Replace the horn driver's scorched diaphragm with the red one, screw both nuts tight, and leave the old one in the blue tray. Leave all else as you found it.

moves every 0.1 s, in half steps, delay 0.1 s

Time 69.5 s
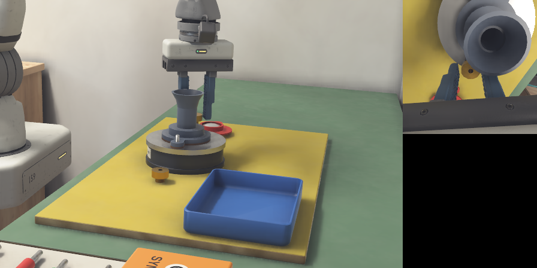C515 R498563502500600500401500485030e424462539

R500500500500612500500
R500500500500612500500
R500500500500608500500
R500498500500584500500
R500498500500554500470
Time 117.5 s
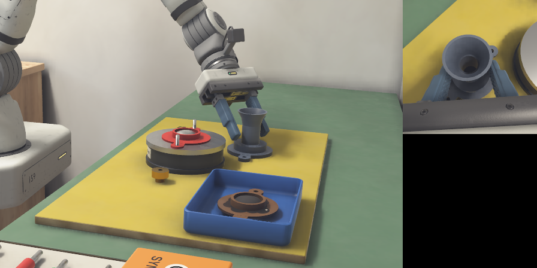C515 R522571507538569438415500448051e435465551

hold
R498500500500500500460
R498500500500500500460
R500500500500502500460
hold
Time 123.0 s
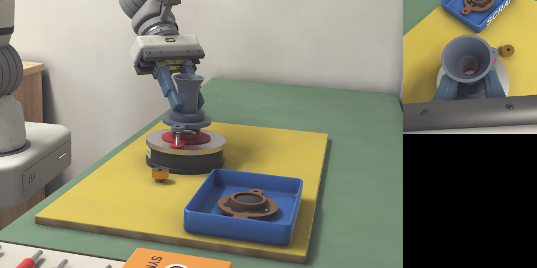C515 R495555489538568437415500448031e405456550

R500506502496500498500
R498506500
R498506500
R500508500
R500508500
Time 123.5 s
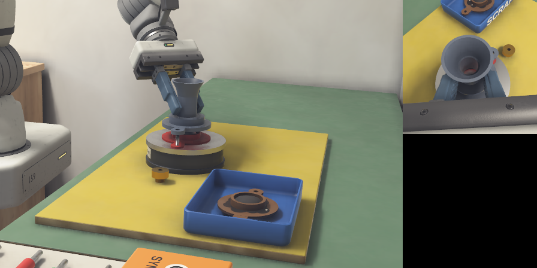C515 R495557489539566436415500448031e406456550

R500508500
hold
hold
hold
R500502500
R500506500
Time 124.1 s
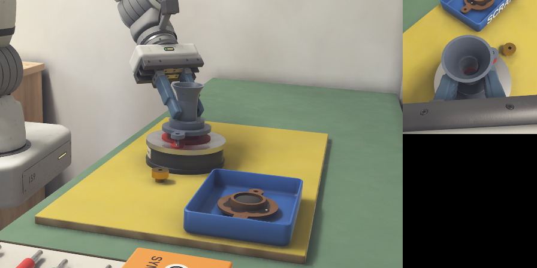C515 R495558489539566436415500448031e408456549

R498508500
R498508500
R500508500
R500508500
hold
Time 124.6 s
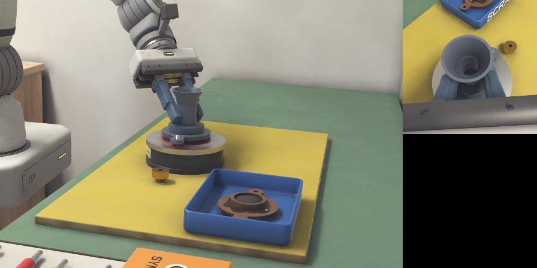C515 R495560489539566436415500448031e409457549

hold
hold
R500500500500500500531
hold
hold
hold
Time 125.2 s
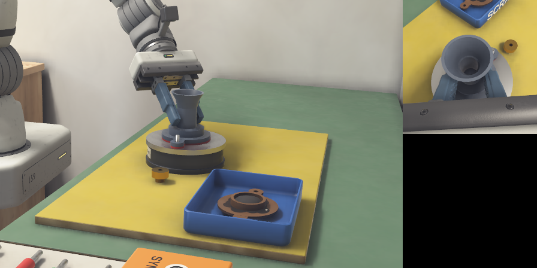C515 R495561489539566436415500448037e410457549

hold
hold
hold
hold
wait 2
R494490510
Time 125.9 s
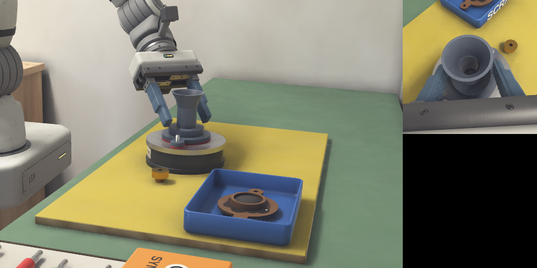C515 R495561489539566436415500448062e410457549

R486478524
R481470538506500504500
R479474546514500510480
R485490544522500516500
R491506538528500518500
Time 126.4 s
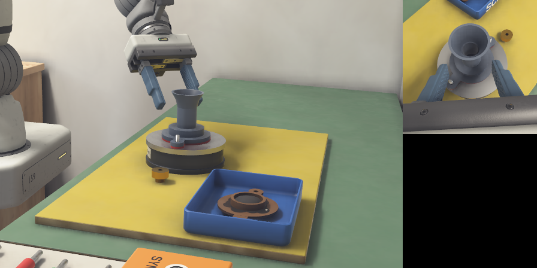C515 R491556497536572440415499448055e401455552

R497516532532500519500
R499518530532500519500
R501520532532500519500
R501522530532500519500
R498522528534500519500
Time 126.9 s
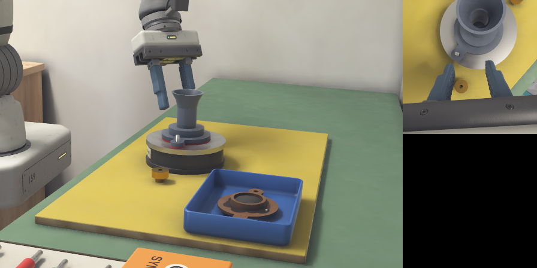C515 R490560506521591463415499448042e403456552

R498522528534500519500
R501522530532500519500
R500524528530500519500
R500524524526500516500
R500524520522500512500
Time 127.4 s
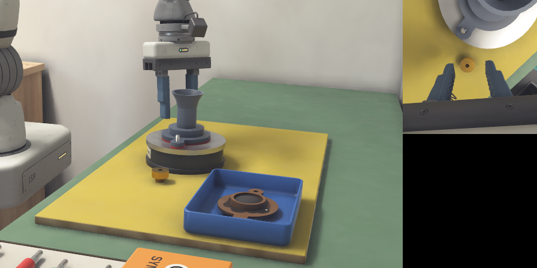C515 R490566513504600492415499448042e413458547

R498514512514500508500
hold
R500500500
hold
R500502500500500500491
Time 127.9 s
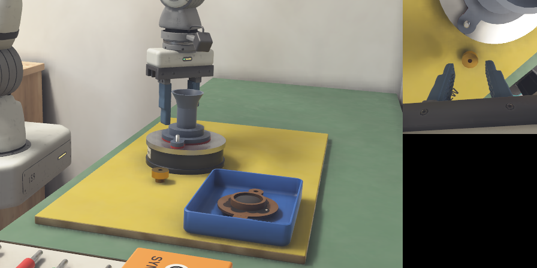C515 R490568515500600500415500448042e418459545

R498508500
R498518498
R500526498
R502528500
R502524500
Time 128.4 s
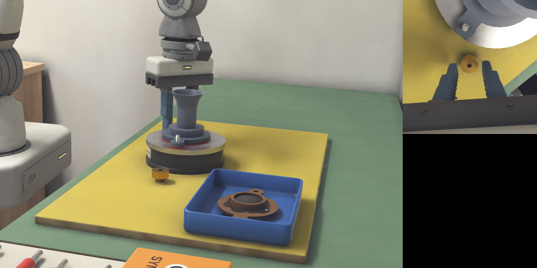C515 R490573515500600500415500448033e420460544

R500518500
R498510500
hold
R500500500
R500500500500500500467
hold
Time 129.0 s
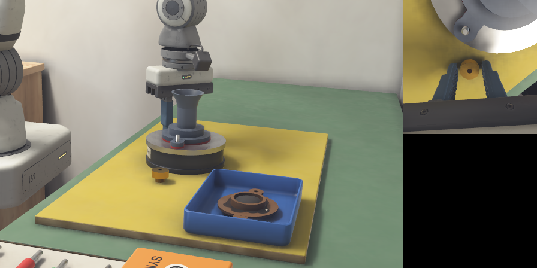C515 R490576515500600500415500448033e422461543

hold
hold
hold
hold
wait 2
R500482498
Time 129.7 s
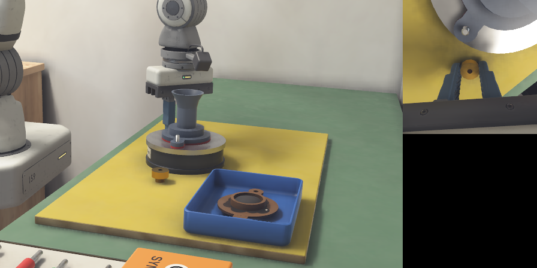C515 R490576515500600500415500448024e422461543

R504460494
R512434482
R519420466
R529424449
R531444441
